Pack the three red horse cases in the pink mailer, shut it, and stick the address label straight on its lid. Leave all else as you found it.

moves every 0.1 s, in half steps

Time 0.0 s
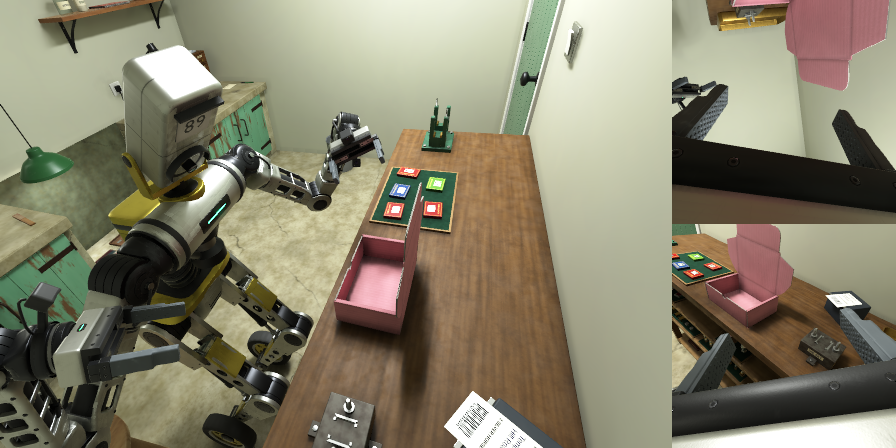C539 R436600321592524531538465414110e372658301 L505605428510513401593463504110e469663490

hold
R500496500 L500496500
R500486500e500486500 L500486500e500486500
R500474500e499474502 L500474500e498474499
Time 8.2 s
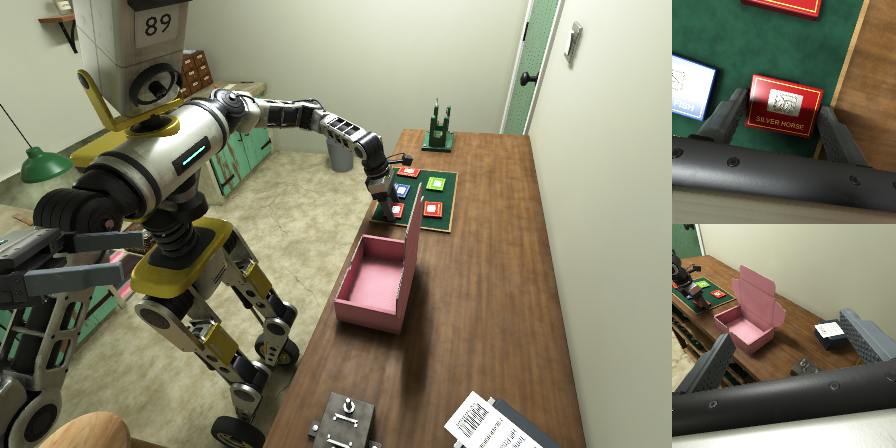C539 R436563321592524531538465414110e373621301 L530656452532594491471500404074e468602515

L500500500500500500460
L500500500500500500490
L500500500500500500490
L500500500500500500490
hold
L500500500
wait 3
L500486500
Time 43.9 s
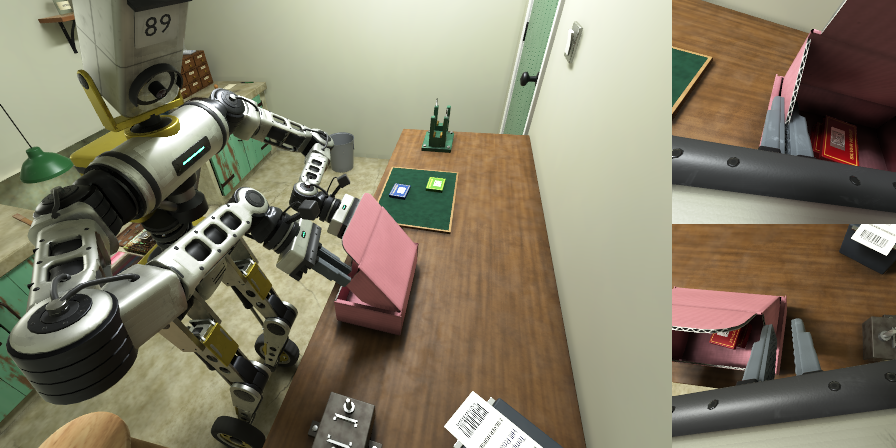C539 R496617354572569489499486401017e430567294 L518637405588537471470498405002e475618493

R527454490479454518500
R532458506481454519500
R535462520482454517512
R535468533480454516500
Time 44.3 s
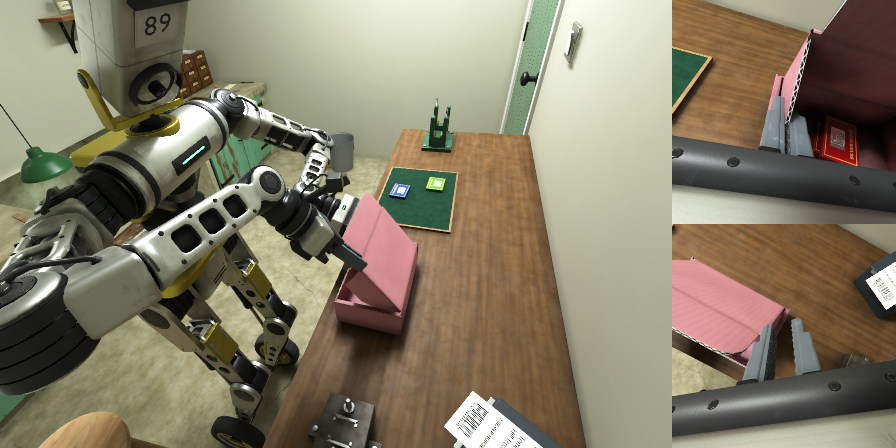C539 R503607355563577503536474410017e428559294 L518637405588537471470498405002e475618493

R535474541479454518523
R532480549482454517500
R527488553482454517511
R522494556480454516500
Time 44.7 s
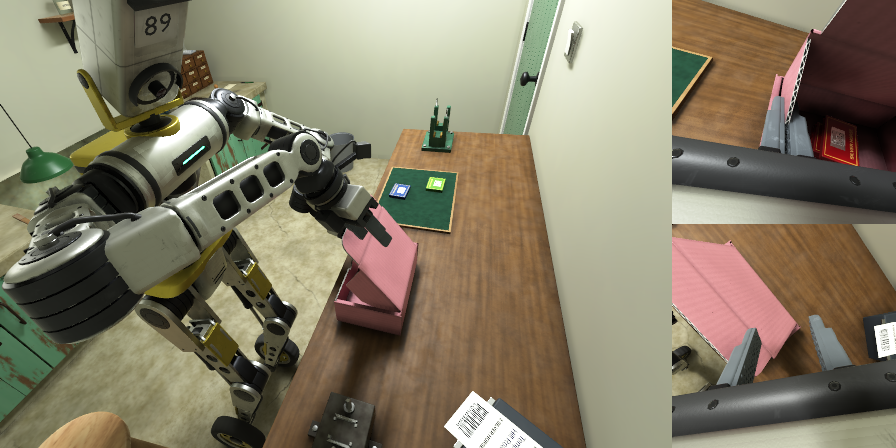C539 R510603366549586511568470433051e438554303 L518637405588537471470498405002e475618493

R519500557480454516500e549484556
R511508554482458515500
R503512549485464514500
R488518536491476509500 L500502500500500500500
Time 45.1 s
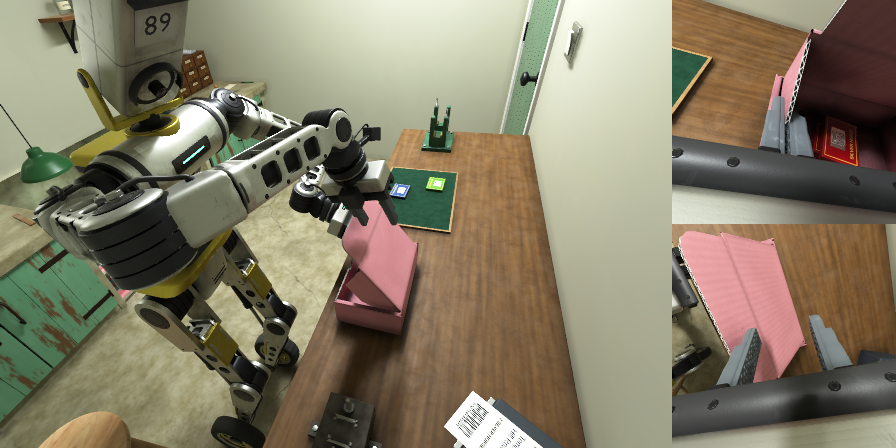C539 R512604378535593512588472462051e448552315 L518637405588537471470498405002e475618493

R477522524496488505500
R474528515497494501500
R473532510
R479540508
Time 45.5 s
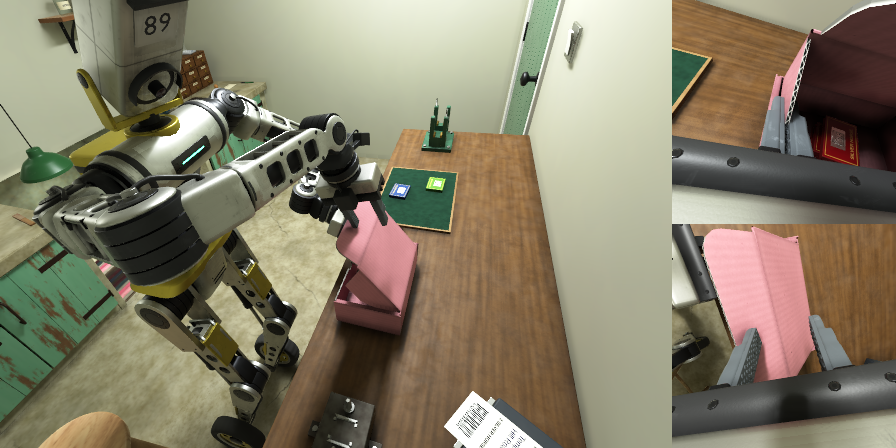C539 R507609382532594511591472469051e449554316 L518637405589536471470498405002e474618493

R486548504
R497548501
R505546497
R514542496
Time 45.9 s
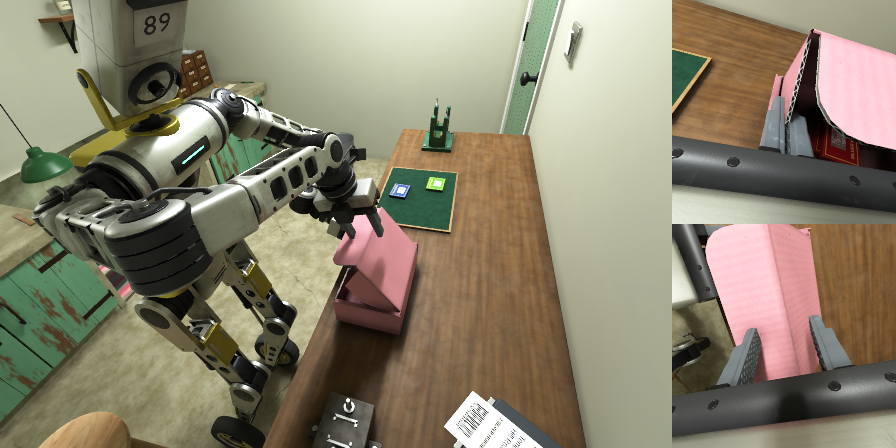C539 R506616382532594512591473469051e450557315 L518637405589536471469498405002e474618493

R519536494
R515526494
R512518496500502500481
R508512496
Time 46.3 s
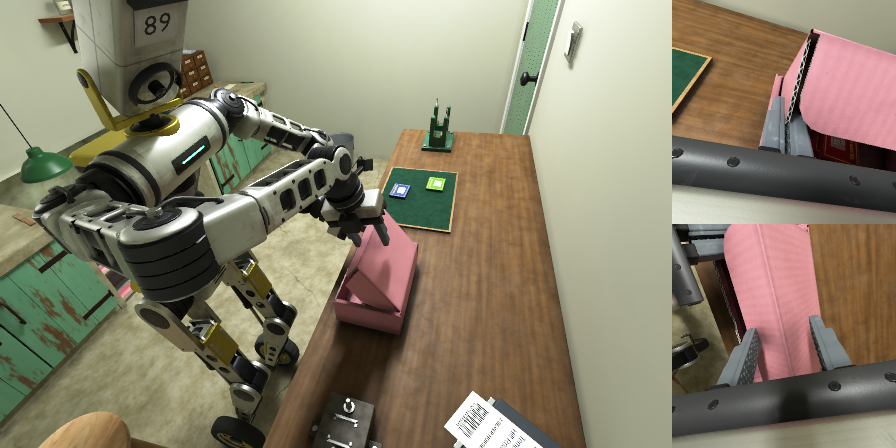C539 R509622381531594512591474469040e451560316 L519637405589537472470498405002e475618493

hold
R504504499501500498497
hold
hold
hold
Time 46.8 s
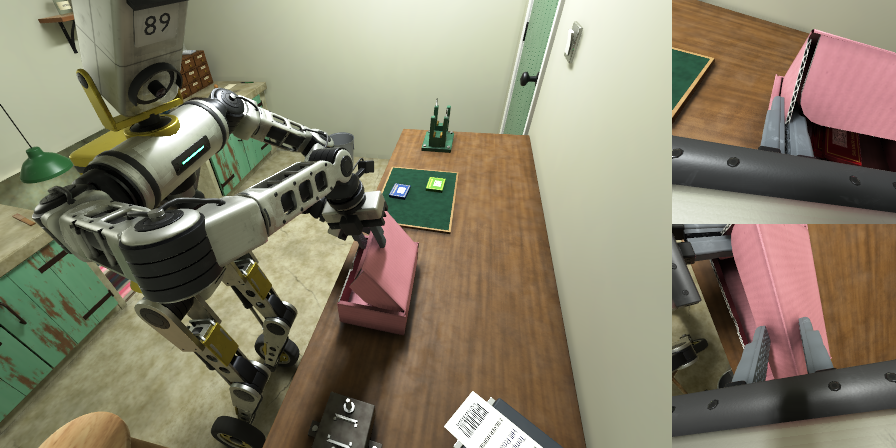C539 R509622381532594511591473469031e451560316 L519637405589537473471499404002e475618492

hold
R500500500500500500500 L500500500500500500500
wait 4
R502502501500500500494
R504504501
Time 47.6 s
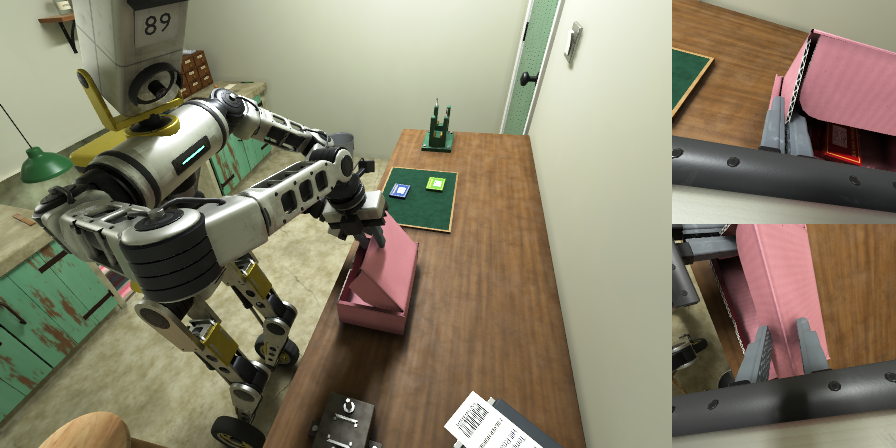C539 R510622381532594511591473468027e451560316 L519637405589537473471499404002e475618492

R502504501502500501497
hold
hold
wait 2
R499506502500500500504 L502500501500500500516
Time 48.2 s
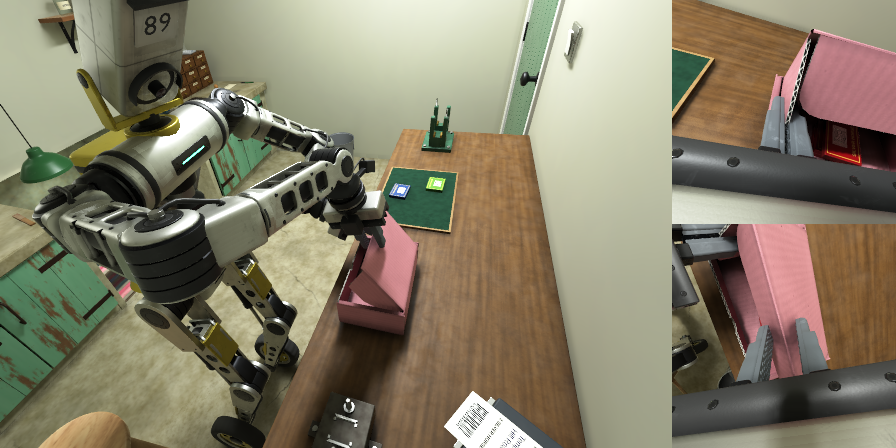C539 R510622381532594512591473468025e451561316 L519637405589537473471499404002e475618492

hold
R502504501500500500497 L500500500
hold
hold
